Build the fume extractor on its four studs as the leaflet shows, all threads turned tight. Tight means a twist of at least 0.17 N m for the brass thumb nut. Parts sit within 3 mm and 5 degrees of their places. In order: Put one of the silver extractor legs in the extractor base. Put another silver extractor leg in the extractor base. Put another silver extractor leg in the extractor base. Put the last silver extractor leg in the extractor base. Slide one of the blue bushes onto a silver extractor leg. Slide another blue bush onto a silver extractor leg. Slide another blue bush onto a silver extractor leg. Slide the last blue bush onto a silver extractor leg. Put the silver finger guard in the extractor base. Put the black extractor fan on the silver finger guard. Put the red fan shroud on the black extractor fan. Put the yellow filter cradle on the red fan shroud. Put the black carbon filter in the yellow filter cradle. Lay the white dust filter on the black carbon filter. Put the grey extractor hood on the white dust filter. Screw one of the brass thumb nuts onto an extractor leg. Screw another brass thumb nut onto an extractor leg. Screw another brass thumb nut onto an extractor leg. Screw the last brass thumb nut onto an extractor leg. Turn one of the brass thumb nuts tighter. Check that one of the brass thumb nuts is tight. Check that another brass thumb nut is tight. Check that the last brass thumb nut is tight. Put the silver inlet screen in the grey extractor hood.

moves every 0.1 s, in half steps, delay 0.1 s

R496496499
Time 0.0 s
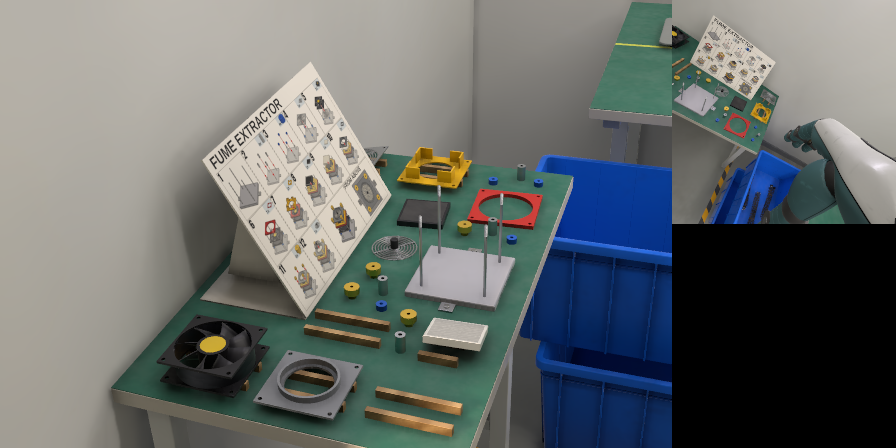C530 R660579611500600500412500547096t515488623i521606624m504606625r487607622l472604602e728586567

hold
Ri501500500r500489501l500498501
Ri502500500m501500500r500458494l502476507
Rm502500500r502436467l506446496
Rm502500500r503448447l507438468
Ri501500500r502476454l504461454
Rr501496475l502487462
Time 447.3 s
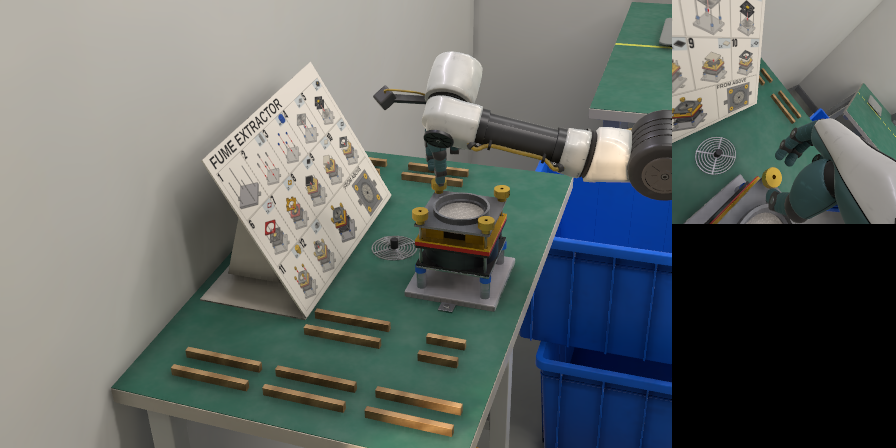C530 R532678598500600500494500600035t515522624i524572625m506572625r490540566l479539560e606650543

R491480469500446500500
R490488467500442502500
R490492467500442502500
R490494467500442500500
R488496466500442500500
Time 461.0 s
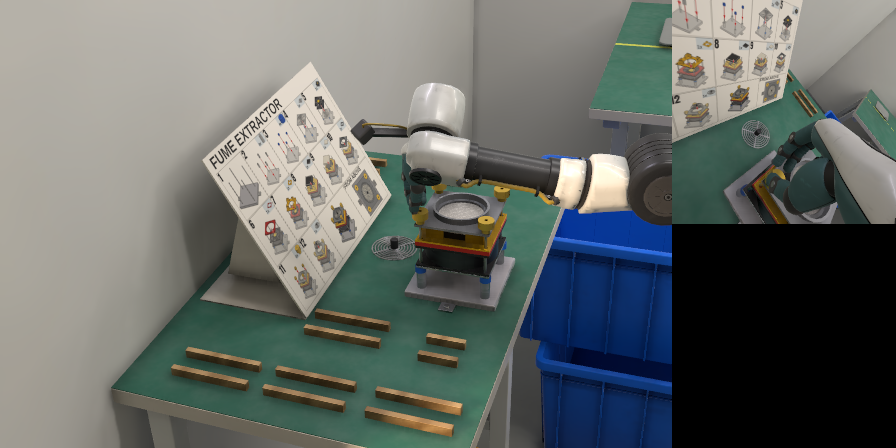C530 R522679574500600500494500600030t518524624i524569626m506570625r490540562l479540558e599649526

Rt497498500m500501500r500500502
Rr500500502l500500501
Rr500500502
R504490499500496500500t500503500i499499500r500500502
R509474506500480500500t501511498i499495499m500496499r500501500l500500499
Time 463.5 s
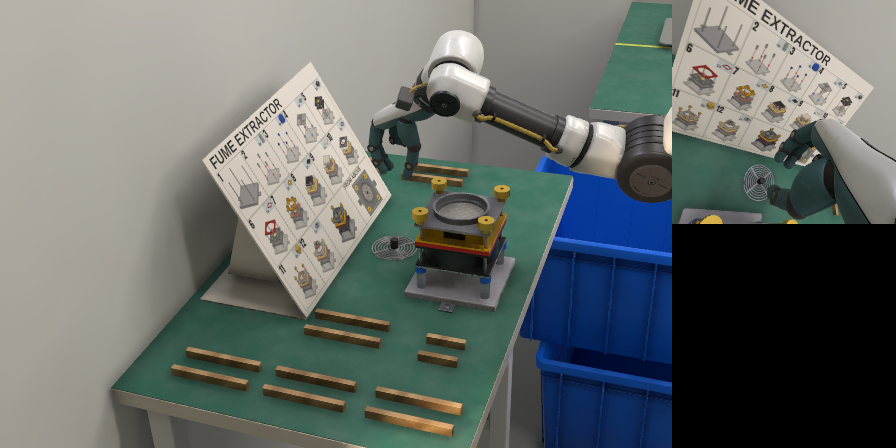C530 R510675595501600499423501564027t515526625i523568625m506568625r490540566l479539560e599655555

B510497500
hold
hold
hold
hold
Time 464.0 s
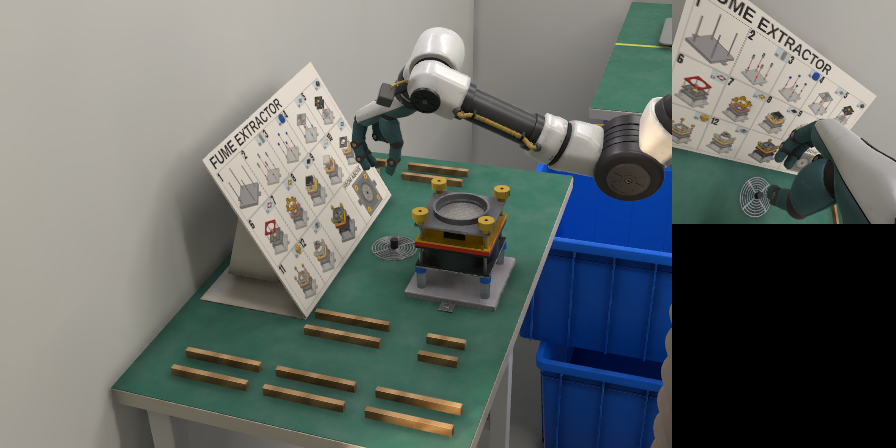C530 R509673596500600500423500564027t515526625i523568625m506568625r490540566l479539560e597656556

hold
hold
hold
hold
hold
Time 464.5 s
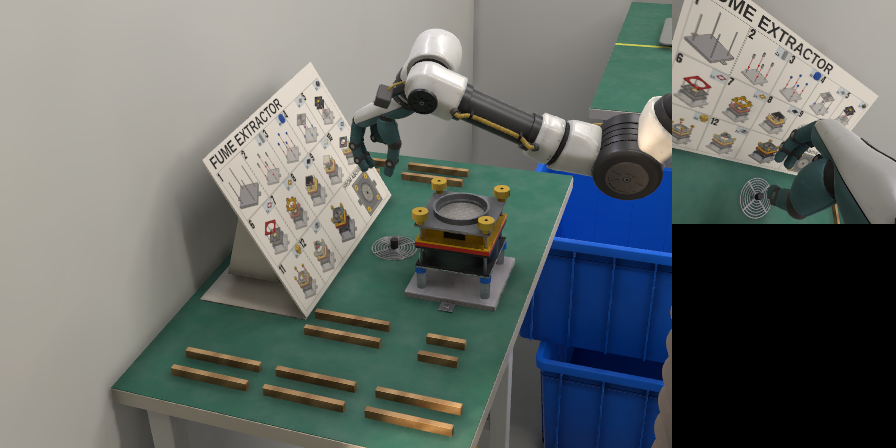C530 R507674597500600500423501564027t515526625i523568625m506568625r490540566l479539560e596655556

hold
R505522507500484500500
R509548517500468500500
R514568524500456500500
R515572526500450502500
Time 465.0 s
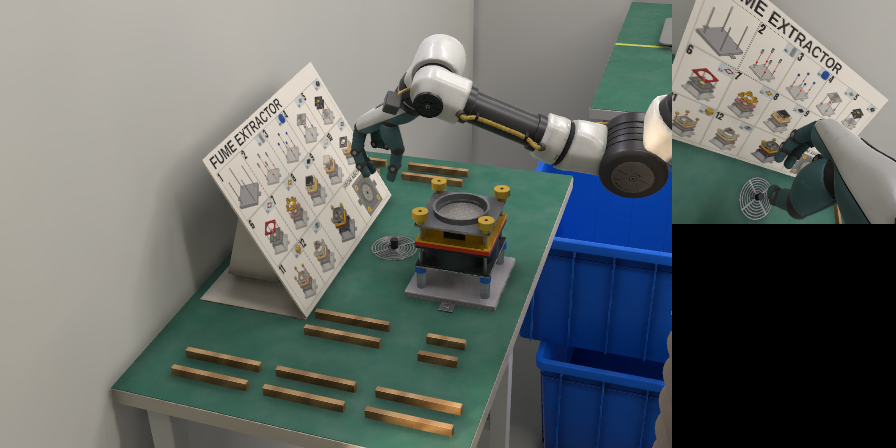C530 R509681599501600500415501552027t515526625i523568625m506568625r490540566l479539560e602656561

R515578526500448502500
R515578526500448502500
R512576524500450502500
R515576526500450500500
R512566522500456500500
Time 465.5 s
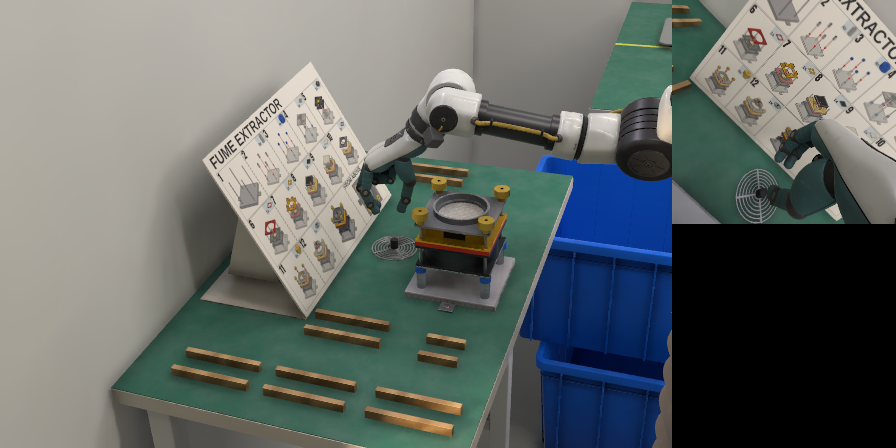C530 R512702606500600500400500509027t515526625i523568625m506568625r490540566l479539560e607653570

R509550519500464502500
R506526509500478502500
R504506501
hold
hold
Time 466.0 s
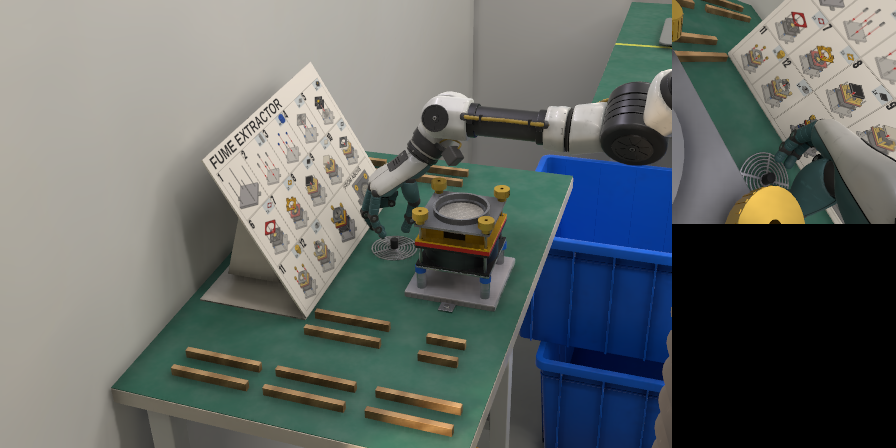C530 R513711610500600500401500487027t515526625i523568625m506568625r490540566l479539560e603650572

R502508498
R502520498
R501522496
R501518496
R502512498
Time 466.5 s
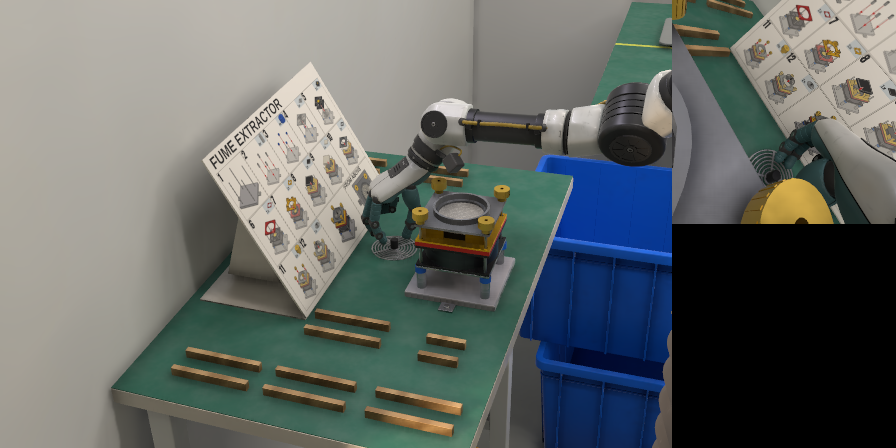C530 R513716609500600500401500487027t515526625i523568625m506568625r490540566l479539560e601650570

R502506498
hold
hold
hold
Rt500507500i500496500m500496500
hold
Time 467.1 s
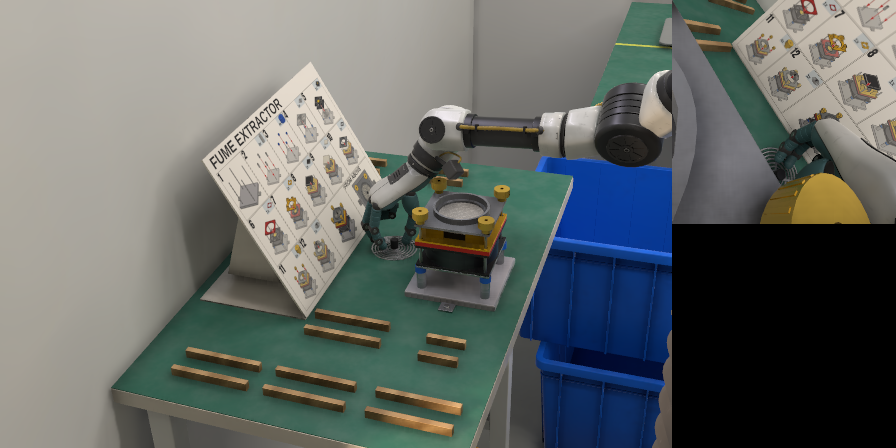C530 R513717609500600500401500487025t515527625i524567625m506568625r490540566l479539560e600650570

Ri500496500m500495500
Rt500505500i500495500m500495500
Rt500505500m500495500
Rt500505500i500495500m500495500
Rt500505500i500495500m500495500
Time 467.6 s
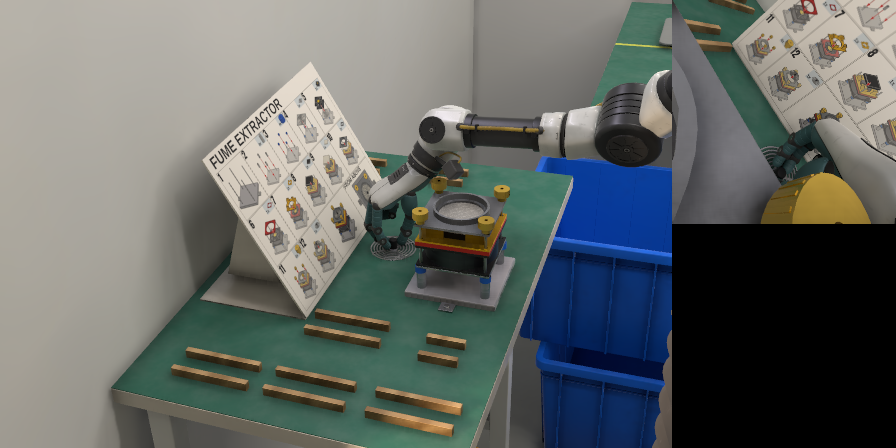C530 R513717609500600500401500487009t515536625i524561625m506560625r490540566l479539560e600650570

Rt500501500i500495500m499500500
Rt500504498i500499499m500499499
Rt501509497i499498499m500497498r500500499l500500499
Rt501512496i499497498m500495498r500500497l500500497
Rt501508498m500496499
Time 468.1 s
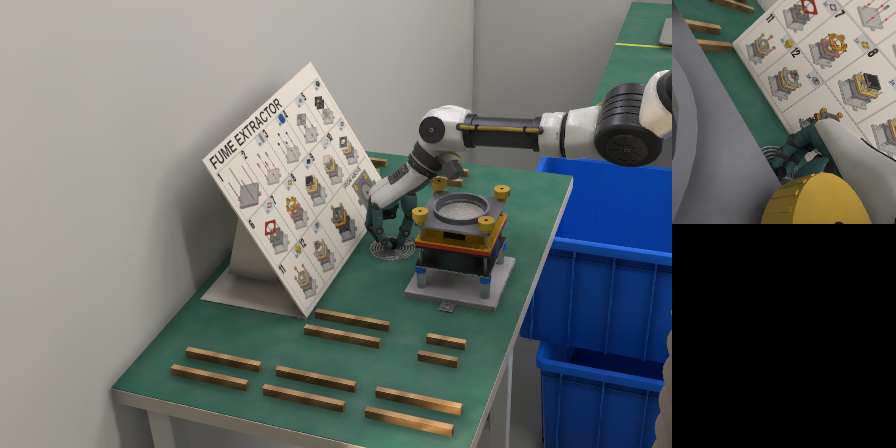C530 R513717609500600500401500487006t515538624i524559625m506559625r490540565l479540559e600650570

R502494498r500500497
R502490498r500500497l501501498
R502484498t501508497m500496498l501501498
R502476498r500500497l501501498
R502472498t501509497r500500497l500500498
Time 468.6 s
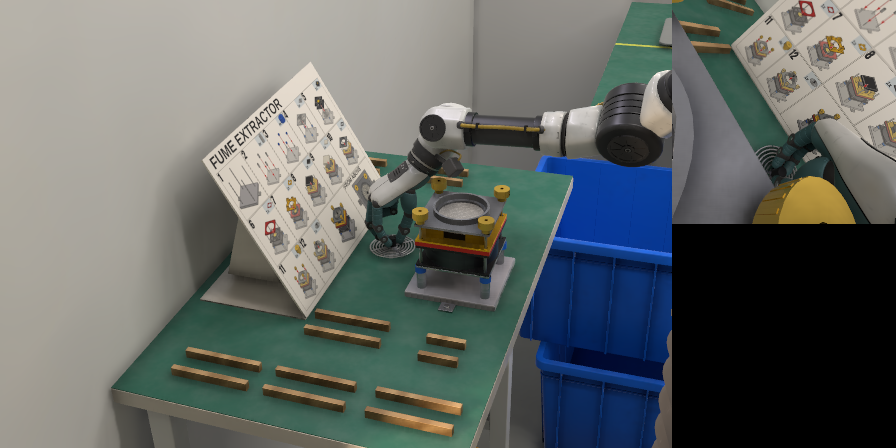C530 R513715609500600500401500487006t515538624i524559625m507559625r490540561l479540555e601650571

R502470498l500500498
R504476497i499496499m499495498r500501497l500500498
Rl500501498
R502494498
Ri499495498m500495498r499501499l500501499
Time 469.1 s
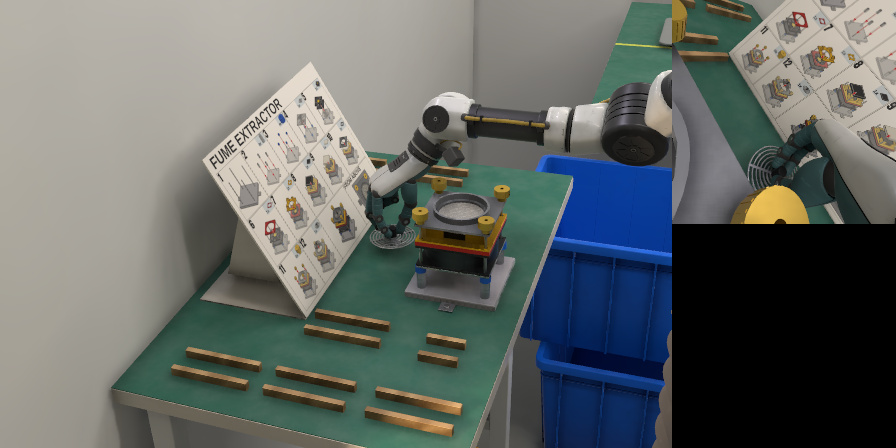C530 R513711609500600500401500488006t515538624i524559625m506559625r490541557l479541552e603650571

Rt500509497l500501499
R502492498t500510497r499501499
R503476495r500502499
R505454493
R505426491
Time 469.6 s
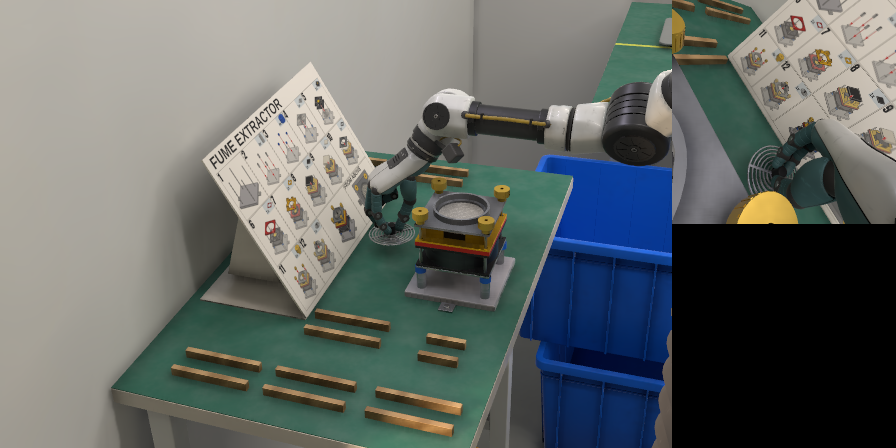C530 R513707609500600500401500487006t515538624i524559625m506559625r490543556l478542551e605650572

R506404487
R507392484
R513392479498500500500
R519394472
R531400466498498500500
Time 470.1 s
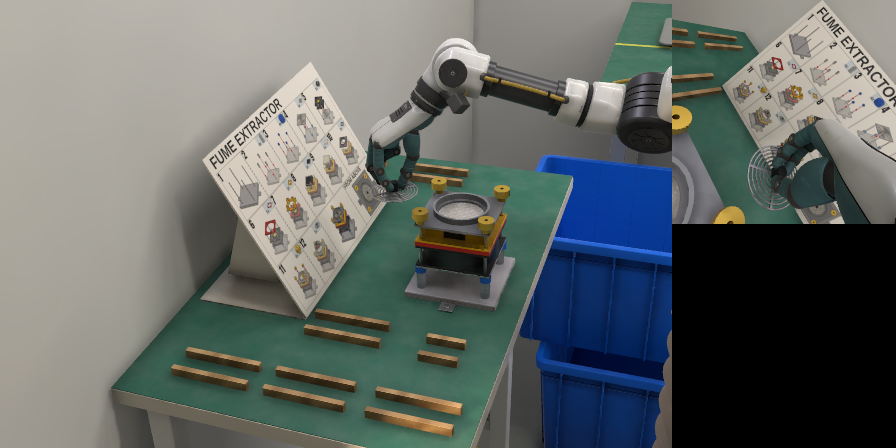C530 R516682605499600500401499488006t515538624i524559625m506559625r490543556l478542551e612648579

R549418453498498500500
R565440442498500500500
R577466432496500501500
R581488429
R577512432
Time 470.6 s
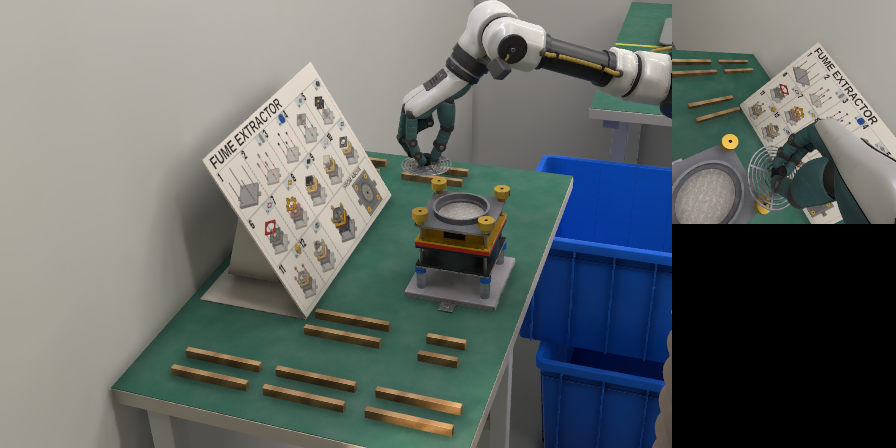C530 R534670589498600499401498487006t515538624i524559625m506559625r490543556l478542551e634640592

R567530440
R540544462
R513548483498500500500
R497534496
R496514499498500498500
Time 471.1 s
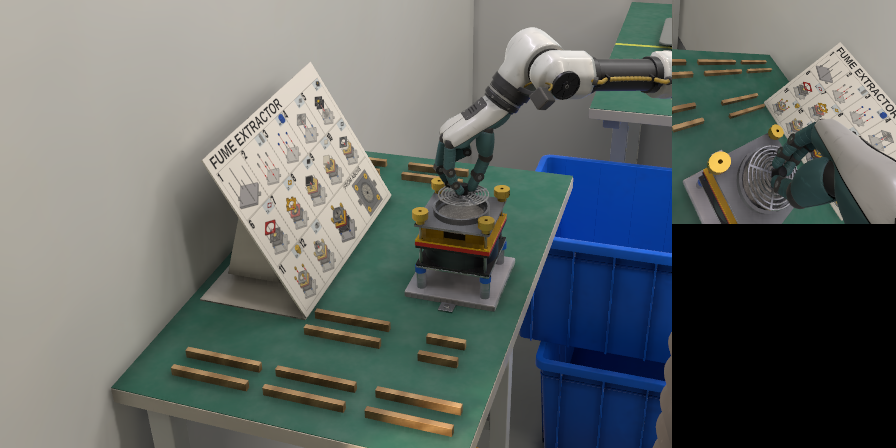C530 R541679582498600497401498487006t515538624i524559625m506559625r490543556l478542551e645641591

hold
hold
hold
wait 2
R498498498
hold
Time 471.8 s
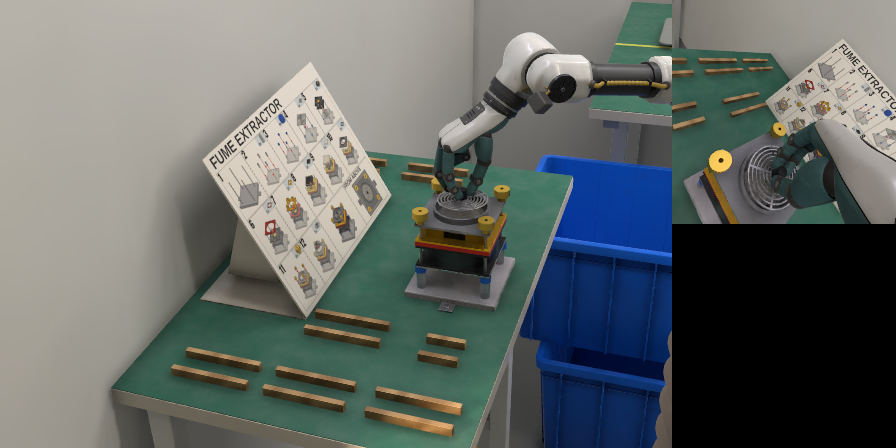C530 R541679582499600497401498487006t515538624i524559625m506559625r490543556l478542551e645641591

hold
hold
R495502497506492489500
R493506497508484478500
R493506495505486481500
R497506496503494491500
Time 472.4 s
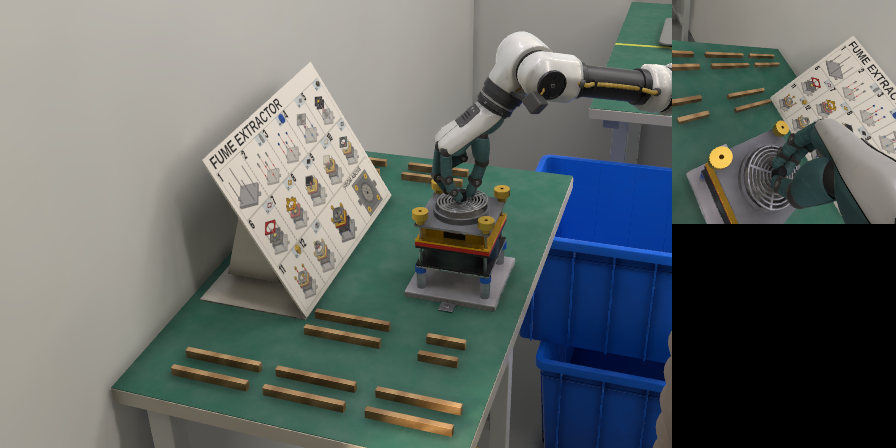C530 R540681582509600500402509480006t515538624i524559625m506559625r490543556l478542551e637648585

R499504496
R499502496
R497500496
R495500497
R495500497499500504500
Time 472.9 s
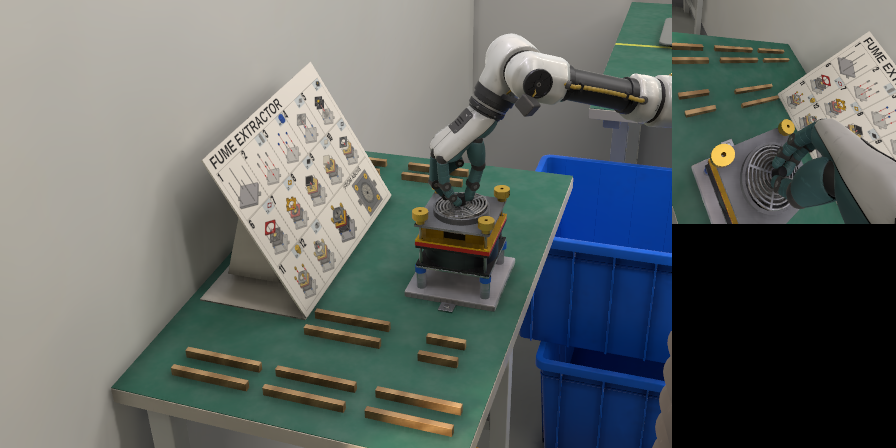C530 R540682582510599501403510480006t515538624i524559625m506559625r490543556l478542551e635650583

R500502498497500509500
R504506499498500513500
R504506499497500515500
R504504497498500513500
hold
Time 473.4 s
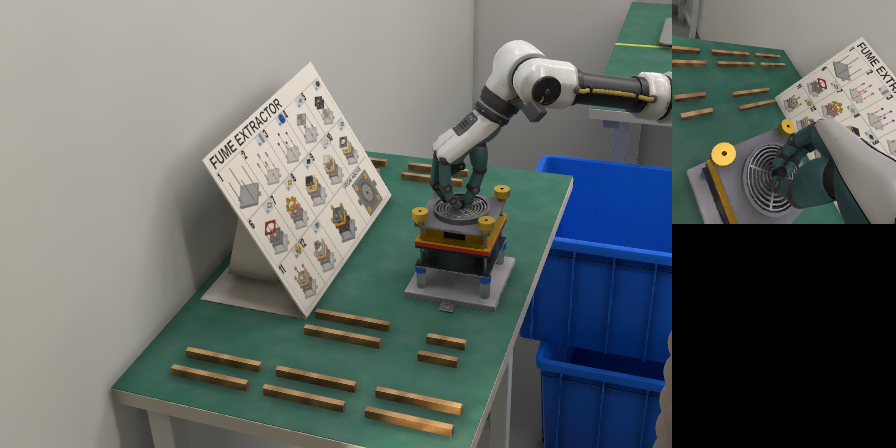C530 R540684582500600499402500479006t515538624i523558625m506558625r490543556l478542551e642646587

hold
hold
R500500498
R502502498t500508497i499497499m500496498
Rt500503499i500499499m500499499
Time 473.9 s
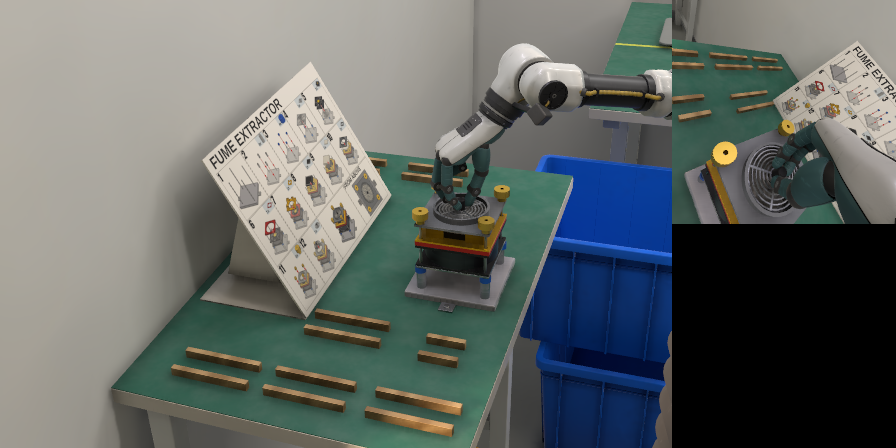C530 R540684582499600499402499479006t515538624i523558625m506558625r490543556l478542551e643646587

R500498498t500499500i500501500m500501500
Rt500497500i500503500m500503500
Rt500495500i500505500m500505500
Rt500489500i500510500m500509500r500498504l501498503
Rt500491500i500506500m500506500r500499503l500499503
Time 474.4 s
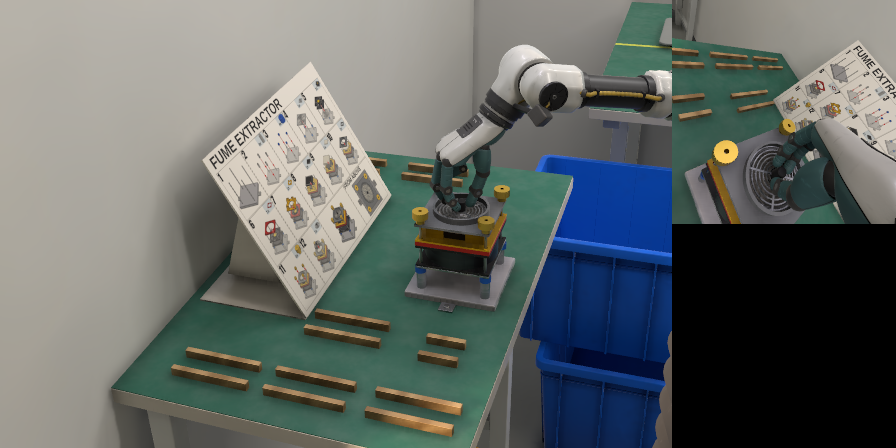C530 R540684582500600499402499480014t515534624i524563625m506563625r490543556l478542551e643646587

Rt500494500i500502501m500503500r500498507l500499504
Rt500499500r500499504l500499502
Rl501497504
Rr500500502l501499504
Rr500500502
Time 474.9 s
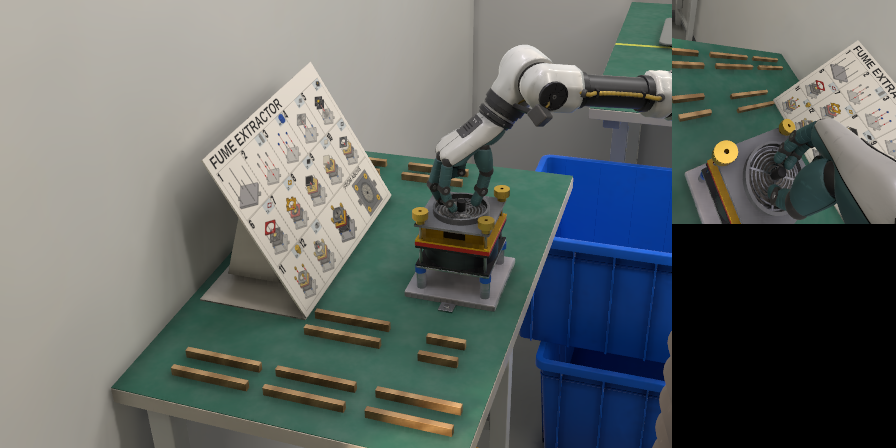C530 R540684582500600499402499480025t515527624i524567626m506567625r490541562l479539557e643646587

Rr500500502l500500502
Rr500500502l500500501
hold
Rr500499501
R500486498
R500466498
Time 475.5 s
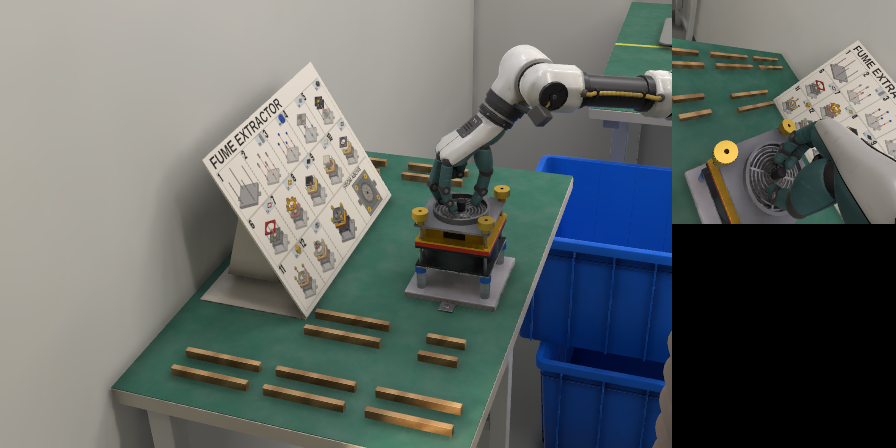C530 R540684582500600499402499480025t515527624i524566626m506567625r490540566l479539559e643645587

R500440498
R500418498
R500410498
R499414496
R499426496
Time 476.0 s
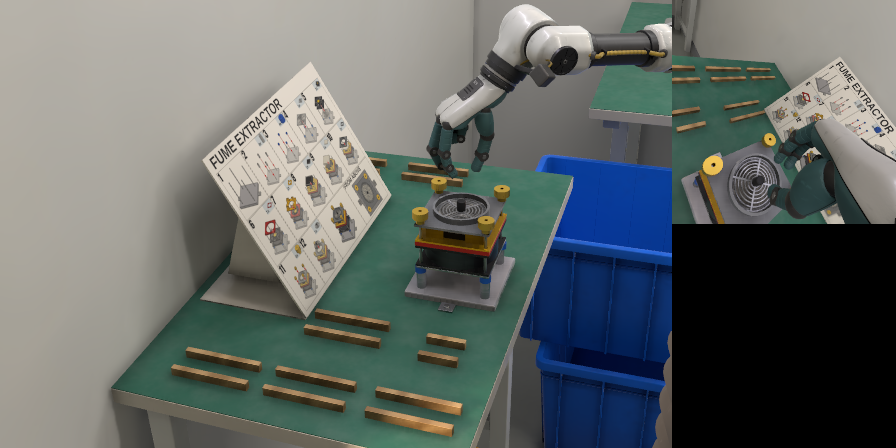C530 R540665582499600499402499480025t515527624i524566626m506567625r490540566l479539559e643624601

R500444498
R497464496e493380532
R497482494e494438513
hold
hold
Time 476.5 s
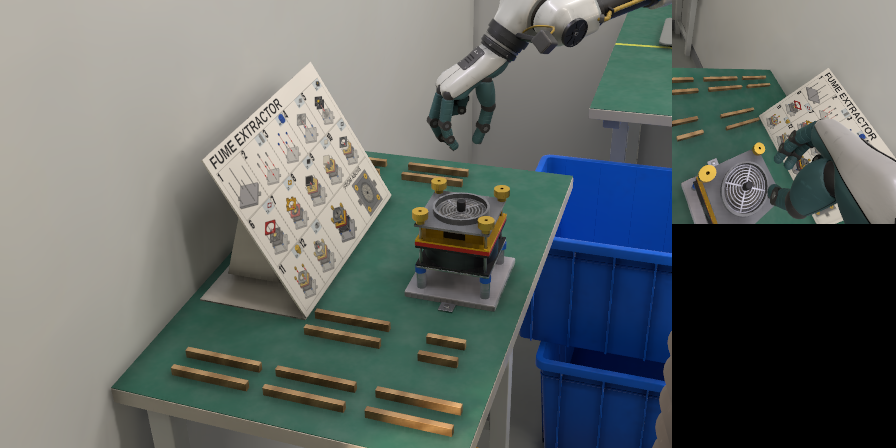C530 R540657582500600499402499480025t515527624i524566626m506567625r490540566l479539559e642602608

hold
R498498498
hold
hold
hold
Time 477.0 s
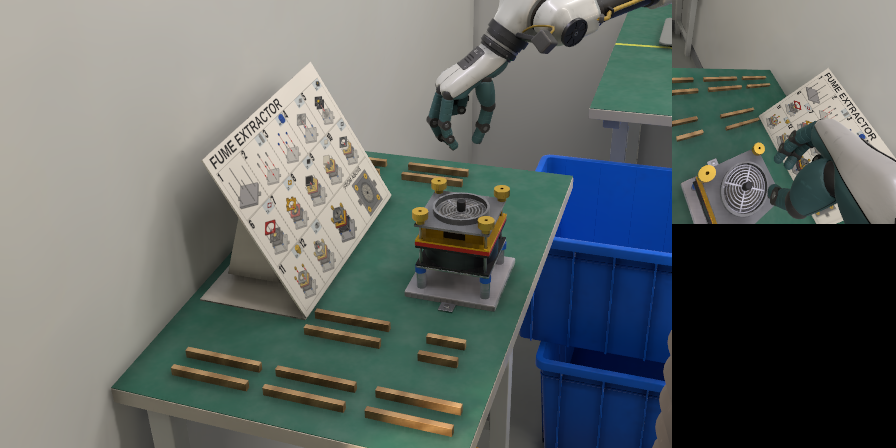C530 R540657582500600499402499480025t515527624i524566626m506567625r490540566l479539559e642602608

hold
hold
hold
hold
hold
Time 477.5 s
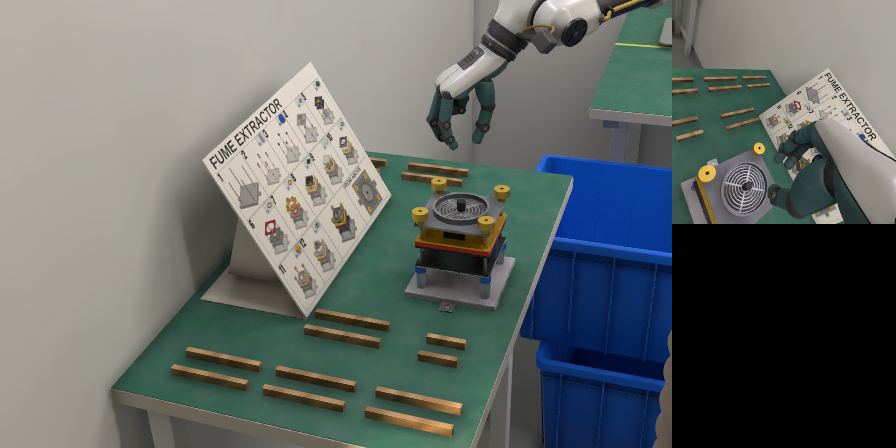C530 R540657582500600499402499480025t515527624i524566626m506567625r490540566l479539559e642602608

done
